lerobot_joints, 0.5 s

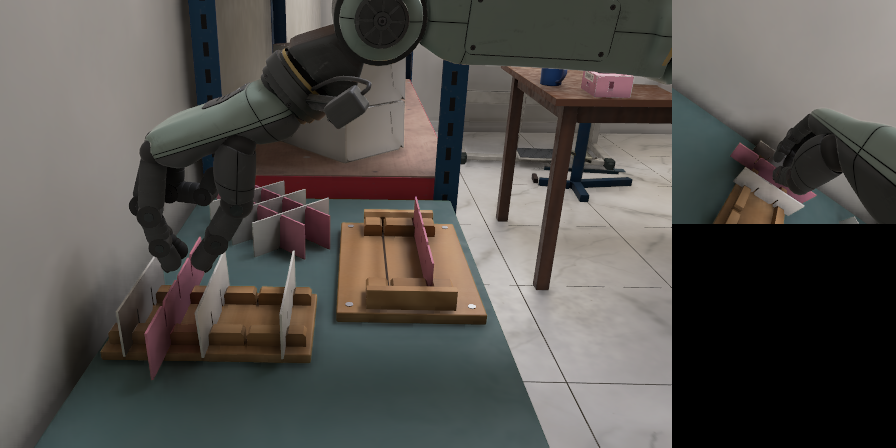R joints -7 19 74 -4 -45 5, 748 93 912, 19 1 -98, 98 6 19, 6, tips 19 44 148, 31 69 150, 8 69 150, -13 49 79. Torso joints 792. Base. Camera 573 565 1147, 8 -92 -39, -100 -9 0
{"j1.pos": -7.2, "j2.pos": 18.8, "j3.pos": 74.2, "j4.pos": -4.1, "j5.pos": -45.2, "j6.pos": 5.4, "grip.pos": 5, "thumb_x.pos": 19.3, "thumb_y.pos": 43.7, "thumb_z.pos": 148.4, "index_x.pos": 30.5, "index_y.pos": 68.6, "index_z.pos": 149.9, "middle_x.pos": 8.1, "middle_y.pos": 68.6, "middle_z.pos": 149.8, "ring_x.pos": -13.2, "ring_y.pos": 48.5, "ring_z.pos": 79.4, "t1.pos": 792.2, "forward.pos": 0.0, "left.pos": 0.0, "turn_left.pos": 0.0}

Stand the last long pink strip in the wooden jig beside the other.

{"j1.pos": -7.9, "j2.pos": 21.2, "j3.pos": 69.6, "j4.pos": -4.8, "j5.pos": -42.2, "j6.pos": 6.5, "grip.pos": 5, "thumb_x.pos": 19.0, "thumb_y.pos": 43.6, "thumb_z.pos": 148.7, "index_x.pos": 30.5, "index_y.pos": 68.8, "index_z.pos": 150.3, "middle_x.pos": 8.1, "middle_y.pos": 67.9, "middle_z.pos": 149.1, "ring_x.pos": -13.2, "ring_y.pos": 48.7, "ring_z.pos": 78.6, "t1.pos": 792.2, "forward.pos": 0.1, "left.pos": 0.0, "turn_left.pos": 0.0}
